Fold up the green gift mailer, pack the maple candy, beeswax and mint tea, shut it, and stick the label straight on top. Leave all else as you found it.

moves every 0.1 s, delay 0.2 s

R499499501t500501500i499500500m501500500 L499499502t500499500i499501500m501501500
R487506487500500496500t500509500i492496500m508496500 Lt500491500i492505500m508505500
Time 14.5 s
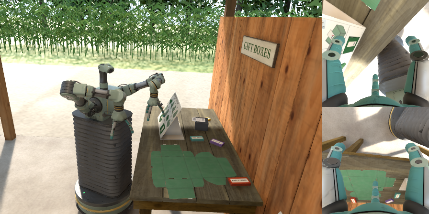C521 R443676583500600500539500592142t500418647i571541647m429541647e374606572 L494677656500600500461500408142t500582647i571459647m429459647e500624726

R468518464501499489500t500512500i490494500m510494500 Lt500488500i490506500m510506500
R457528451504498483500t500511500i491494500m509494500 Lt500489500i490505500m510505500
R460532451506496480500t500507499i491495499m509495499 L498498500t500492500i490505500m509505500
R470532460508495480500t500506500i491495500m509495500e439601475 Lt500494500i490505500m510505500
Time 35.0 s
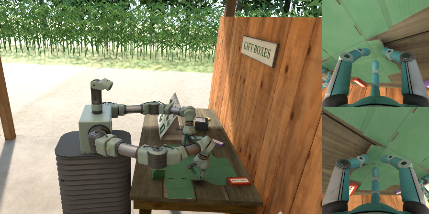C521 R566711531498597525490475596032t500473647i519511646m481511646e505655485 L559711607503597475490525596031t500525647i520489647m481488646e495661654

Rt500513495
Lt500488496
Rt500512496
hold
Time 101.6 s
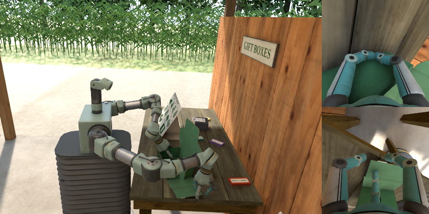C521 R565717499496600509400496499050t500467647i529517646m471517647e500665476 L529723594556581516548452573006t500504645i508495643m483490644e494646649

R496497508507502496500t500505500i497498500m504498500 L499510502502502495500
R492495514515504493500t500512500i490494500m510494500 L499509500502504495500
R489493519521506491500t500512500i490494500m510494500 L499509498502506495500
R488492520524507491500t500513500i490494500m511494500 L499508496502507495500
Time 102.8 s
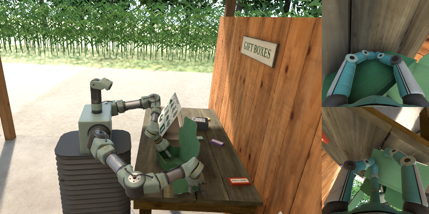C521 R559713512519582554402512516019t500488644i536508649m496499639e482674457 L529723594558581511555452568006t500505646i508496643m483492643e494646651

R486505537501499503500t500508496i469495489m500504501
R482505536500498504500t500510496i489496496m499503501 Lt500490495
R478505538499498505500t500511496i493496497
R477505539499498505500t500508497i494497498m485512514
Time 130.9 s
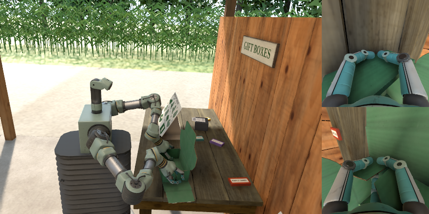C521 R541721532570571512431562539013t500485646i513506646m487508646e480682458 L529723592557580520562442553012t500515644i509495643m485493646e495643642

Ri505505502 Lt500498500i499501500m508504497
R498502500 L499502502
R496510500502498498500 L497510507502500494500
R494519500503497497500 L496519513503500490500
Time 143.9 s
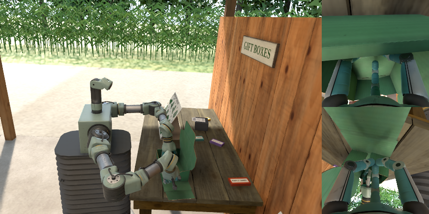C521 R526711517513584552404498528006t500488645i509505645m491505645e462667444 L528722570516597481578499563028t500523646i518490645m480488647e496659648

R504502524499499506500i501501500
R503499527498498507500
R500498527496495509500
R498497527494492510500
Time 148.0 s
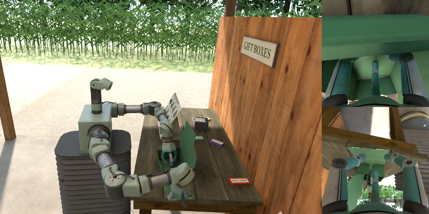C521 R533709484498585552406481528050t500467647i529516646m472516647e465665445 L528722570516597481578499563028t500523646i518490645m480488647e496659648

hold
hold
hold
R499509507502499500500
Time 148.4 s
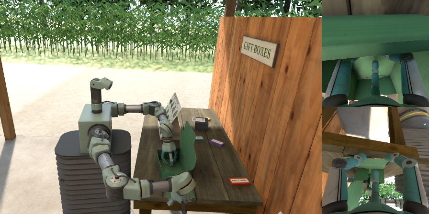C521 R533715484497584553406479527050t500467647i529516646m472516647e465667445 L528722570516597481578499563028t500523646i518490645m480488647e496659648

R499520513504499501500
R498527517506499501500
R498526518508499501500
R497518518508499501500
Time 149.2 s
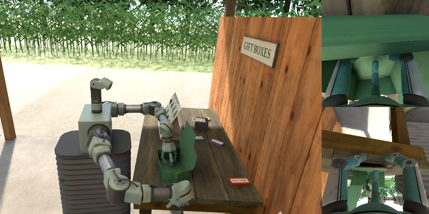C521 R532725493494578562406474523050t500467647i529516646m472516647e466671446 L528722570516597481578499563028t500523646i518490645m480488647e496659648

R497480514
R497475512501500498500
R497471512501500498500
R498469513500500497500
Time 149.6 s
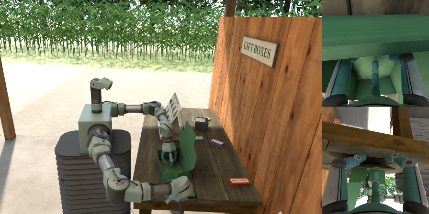C521 R531720498494577563406475522050t500467647i529516646m472516647e465670446 L528722570516597481578499563028t500523646i518490645m480488647e496659648

R498468516500500497500
R499467519500500496500
R499467521501500495500
R499467525501500495500
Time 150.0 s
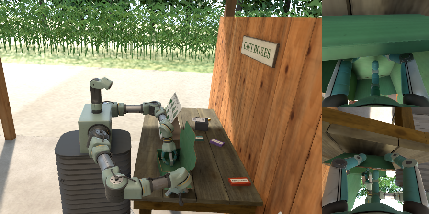C521 R530710502497577563405478522050t500467647i529516646m472516647e464667445 L528722570516597481578499563028t500523646i518490645m480488647e496659648

R498468528501500495500
R498468534499500496500
R497470538497500497500
R498473543495501498500
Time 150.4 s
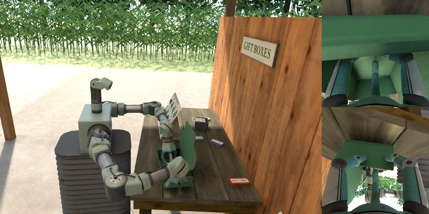C521 R530701510501577564404482523050t500467647i529516646m472516647e465666445 L528722570516597481578499563028t500523646i518490645m480488647e496659648

R497477546493501499500e525491512
R497482549493502499500
R496487551493501499500i498501500
R496494551494501499500i499500500
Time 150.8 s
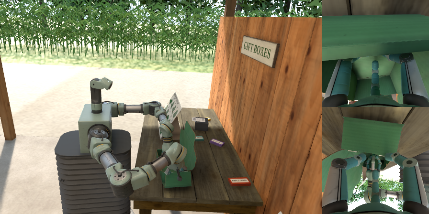C521 R529693523503581559404486524050t500467647i529517647m472516647e472663449 L528722570516597481578499563028t500523646i518490645m480488647e496659648

R495501550495501499500
R495507549
R495508543
R498496519497500499500
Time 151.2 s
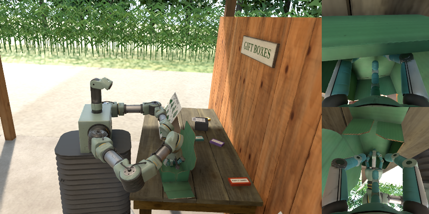C521 R527693539505584554404489526050t500467647i528517646m472516647e481662456 L528722570516597481578499563028t500523646i518489645m480488647e496659648

R501481490495501499500
R505472459493501499500
R507473440493501499500
R508482428495501500500
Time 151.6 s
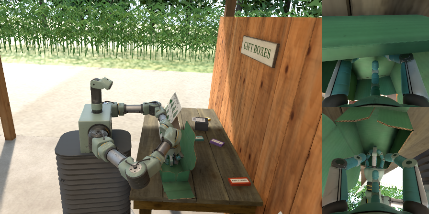C521 R527690540506586550404491528050t500467647i528517646m472516647e483660457 L528722570516597481578499563028t500523646i518489645m480488647e496659648

R510492424496501500500 Li534486507
R510505425499500500500
R510516428
R509525432502499500500
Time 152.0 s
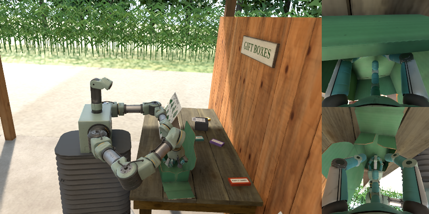C521 R531686517507588546405493529050t500467647i528517646m472516647e474658451 L528722570516597481578499563028t500523646i518490645m480488647e496659648

R509529437503499500500
R506522455
R503513475 Li534485506
hold
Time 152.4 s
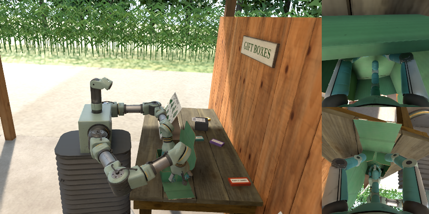C521 R535694496506587549404491528050t500467647i528517646m472516647e467662446 L528722570516597481578499563028t500523646i518490645m480488647e496659648

hold
hold
hold
R499512487504500502500
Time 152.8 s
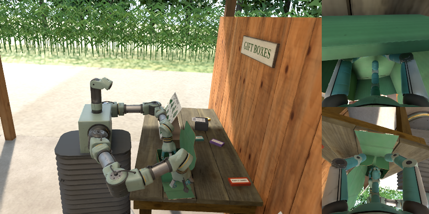C521 R535696494506587549404491527050t500467647i528517646m472516647e467662446 L528722570516597481578499563028t500523646i518490645m480488647e496659648

R500525473508500504500
R500539465512499505500e496510498
R500544469513499504500
R500546482513498503500
R499545495513498502500
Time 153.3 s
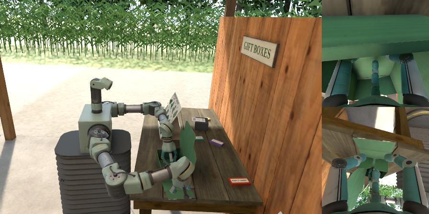C521 R536702488503584555405486526050t500467647i528517646m472516647e465664445 L528722570516597481578499563028t500523646i518490645m480488647e496659648

R499540508511498502500
R498532517509499501500
R497521523507500501500
R496512526505500501500
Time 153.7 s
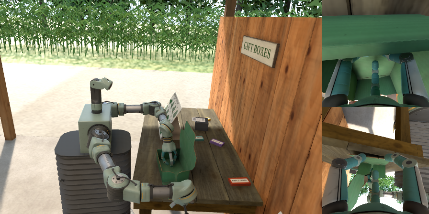C521 R536716485499575566405479522050t500467647i528517646m472516647e466669446 L528722570516597481578499563028t500523646i518490645m480488647e496659648

R495504527
R495499527
R495496525501500500500
R496495524
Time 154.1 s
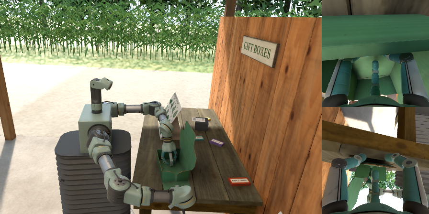C521 R535722493497570571405476520050t500467647i528517646m472516647e466672446 L528722570516597481578499563028t500523646i518490645m480488647e496659648

R496495523
R497496522
R497497522
R497498523
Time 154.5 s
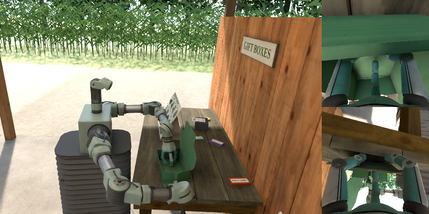C521 R533721500497570572405476520050t500467647i528516646m472516647e465671446 L528722570516597481578499563028t500523646i518490645m480488647e496659648

R497495524 Li534484506
R498491522i496503502
R498486517i497503501 Li533482506
R498480509499500499500i499501500
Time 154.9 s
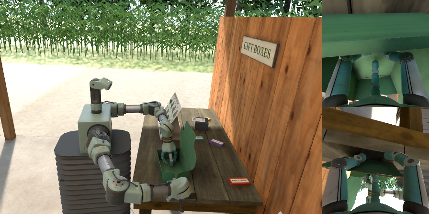C521 R532720505497570571405476519050t500467647i530516646m472516647e466672446 L527722570516597482578499563028t500523646i519491645m480488647e496659648

R497478508498500499500
R497477510496500498500e503489500
R497475513495501498500e502489500 Li535485506
R496474516493501497500t500502500
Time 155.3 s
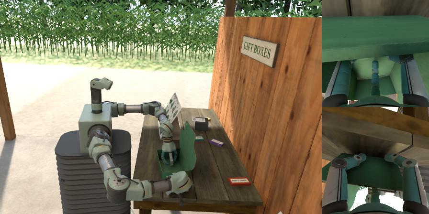C521 R532715509497571570405477520050t500466647i528517646m472516647e466670446 L528722570516597481578499563028t500523646i518489645m480488647e496659648

R496474518491502496500 Li535485506
R495475520490502496500t500502499
R495476522490502496500
R495478522490501497500
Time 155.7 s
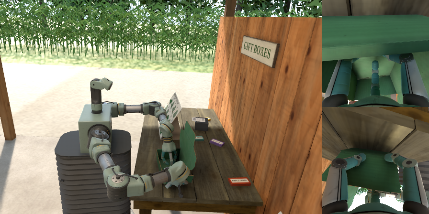C521 R531707513501576565404482523050t500467647i528517646m472516647e466666446 L528722570516597481578499563028t500523646i518489645m480488647e496659648

R497484517
hold
R499496505
hold
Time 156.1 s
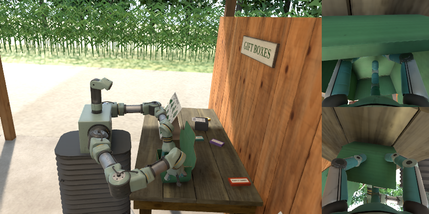C521 R529701519505582557404488526050t500467646i529517646m472516647e469664447 L528722570516597481578499563028t500523646i518489645m480488647e496659648

Ri499500500
hold
R499497506497501500500t500500501
R499496515493502499500
R499494523488502499500
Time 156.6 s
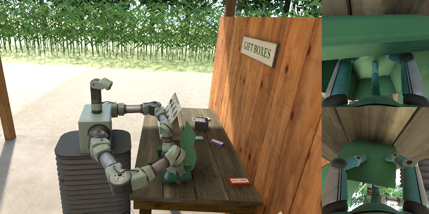C521 R529701519505582557404488526050t500468646i529517647m472516647e469664447 L528722570516597481578499563028t500523646i518490645m480488647e496659648

R499495528486502498500i498500500
R500495529486502498500
R500497527487502498500
R500498525489502498500
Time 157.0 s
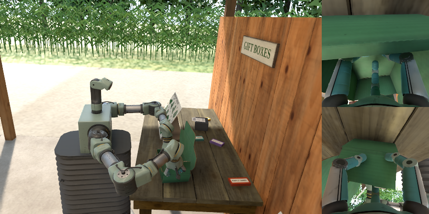C521 R529700525507588547405492529050t500468647i530516647m472516647e476662452 L528722570516597481578499563028t500523646i518490645m480488647e496659648

R499498522490502499500
R499499518492502499500i497500500
hold
R500493500499500500500
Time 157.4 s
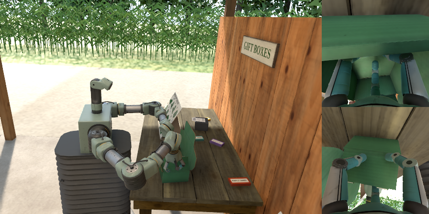C521 R529700532510593535405498531050t500468647i529517647m472516647e483659457 L528722570516597481578499563028t500523646i518490645m480488647e496659648

R501484487504499500500
R503474471508499501500i494501499
R504466457510499501500i496501499
R506468446510499501500
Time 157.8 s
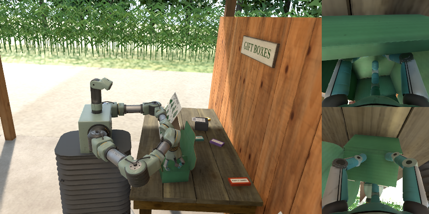C521 R529698533510594533405499532050t500468647i529516647m472516647e484658458 L528722570516597481578499563028t500523646i518490645m480488647e496659648

R507476439509499501500
R508492436507499501500i501500500 Li535485506
R508508436505499501500i502499501
R508521436504499500500
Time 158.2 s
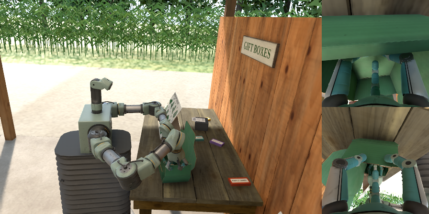C521 R532688515508590544405494530048t500468647i526517646m472516647e473658450 L528722570516597481578499563028t500523646i518490645m480488647e496659648

R509528437503499500500i502500500
R507525447503499500500
R504516466
hold
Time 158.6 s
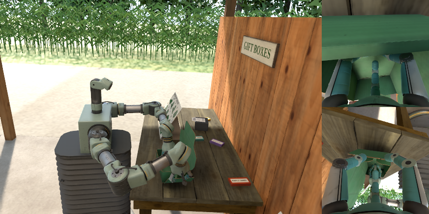C521 R535694495507587548404491528049t500468647i528517647m472516647e466661446 L528722570516597481578499563028t500523646i518490645m480488647e496659648

hold
hold
hold
R500511502502500500500
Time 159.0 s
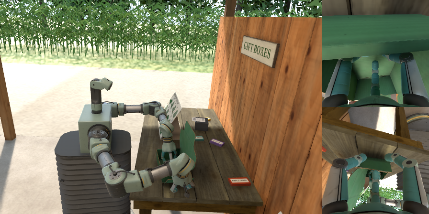C521 R536697489506587549404491528050t500468647i529517647m472516647e465662445 L528722570516597481578499563028t500523646i518490645m480488647e496659648

R500523503504500501500e499505499
R500531506505499501500e500507500
R499530511505499501500
R498519520 Li535484506
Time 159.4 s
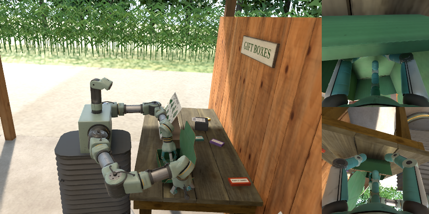C521 R536703489505585552404489527050t500468647i529517647m472516647e465663445 L528722570516597481578499563028t500523646i518490645m480488647e496659648

R496507529502500500500
R495497535
R494492537
R494491537
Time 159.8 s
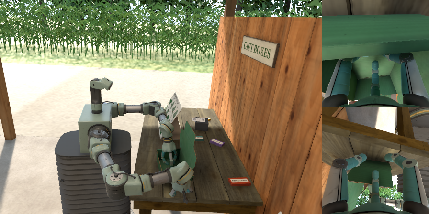C521 R536708497505584555404488526050t500468647i529517647m472516647e465664445 L528722570516597481578499563028t500523646i518490645m480488647e496659648

R494490537
R494491537
R494493538
R494496538499500500500
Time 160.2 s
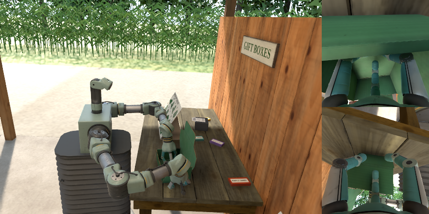C521 R533705508505584555404488526050t500468647i529517647m472516647e467664446 L528722570516597481578499563028t500523646i518490645m480488647e496659648

R494498539
R494502538496501499500m499500500
R495505538493501499500e520497511
R497510535488502497500
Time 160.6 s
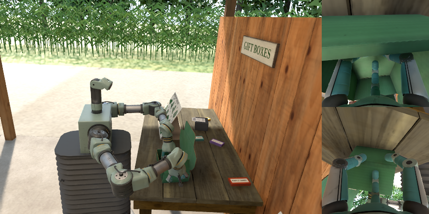C521 R531704519505584554404489527049t500468647i529517647m472516646e471665449 L528722570516597481578499563028t500523646i518490645m480488647e496659648

R500513531484503495500
R504517526480504492500m496502502
R508521520478505490500m494503502
R511522513478505488500
